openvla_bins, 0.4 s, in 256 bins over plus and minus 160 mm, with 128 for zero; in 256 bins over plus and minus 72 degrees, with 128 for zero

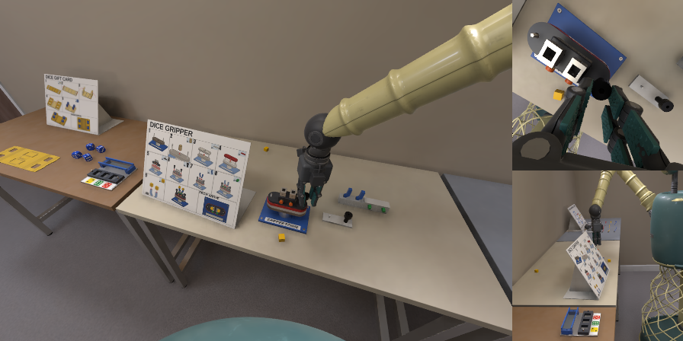R 160 83 631, 0 76 65, 100 -2 2, 24. Base. Camera 606, 0 -76 -65

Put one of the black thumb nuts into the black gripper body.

122 127 129 129 165 159 44 128 128 128
